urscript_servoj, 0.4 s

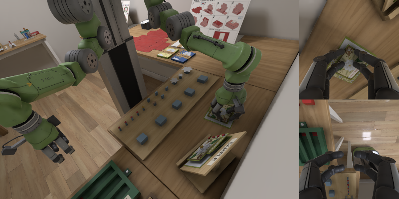R joints 56 -27 96 42 120 149 -117, 300 -516 910, 0 4 -100, -100 -1 0, 22, tips 18 -19 131, 18 19 130, -18 19 131, -18 -19 130. L joints -21 36 36 19 36 -113 96, 617 -1 823, -2 2 -100, -79 -62 0, 22, tips 18 19 146, 18 -19 147, -18 -19 146, -18 18 146. Torso joints 673. Base. Camera 731 -429 1312, -60 43 -67, 70 69 -18
servoj([0.9816, -0.4664, 1.6750, 0.7407, 2.0950, 2.6056, -2.0473]) # right
rq_move(210) # right
set_thumb([0.018, -0.019, 0.131]) # right
set_index([0.018, 0.019, 0.130]) # right
set_middle([-0.018, 0.019, 0.131]) # right
set_ring([-0.018, -0.019, 0.130]) # right
servoj([-0.3594, 0.6216, 0.6365, 0.3358, 0.6344, -1.9707, 1.6733]) # left
rq_move(210) # left
set_thumb([0.018, 0.019, 0.146]) # left
set_index([0.018, -0.019, 0.147]) # left
set_middle([-0.018, -0.019, 0.146]) # left
set_ring([-0.018, 0.018, 0.146]) # left
set_torso([0.673])
set_base([0.000, 0.000, 0.0000])

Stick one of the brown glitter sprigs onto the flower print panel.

servoj([0.9816, -0.4647, 1.6737, 0.7398, 2.0953, 2.6052, -2.0469]) # right
rq_move(211) # right
set_thumb([0.018, -0.020, 0.131]) # right
set_middle([-0.018, 0.019, 0.130]) # right
servoj([-0.3371, 0.4879, 0.7478, 0.4148, 0.6665, -1.9581, 1.6457]) # left
set_middle([-0.018, -0.018, 0.146]) # left
set_base([0.000, 0.000, 0.0004])
